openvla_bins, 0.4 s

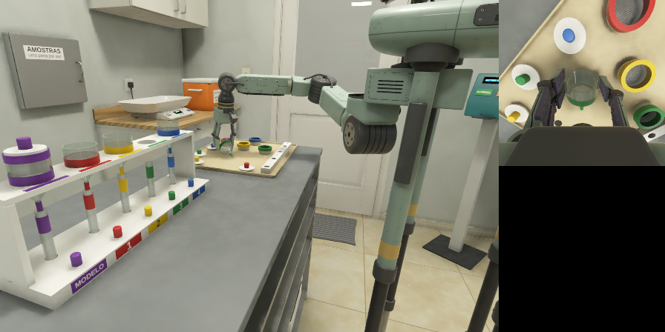R -105 -96 1207, -8 90 43, 87 -15 48, 57. Base. Camera 343, 2 -95 -32

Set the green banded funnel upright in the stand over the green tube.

118 103 116 138 118 132 104 128 128 128
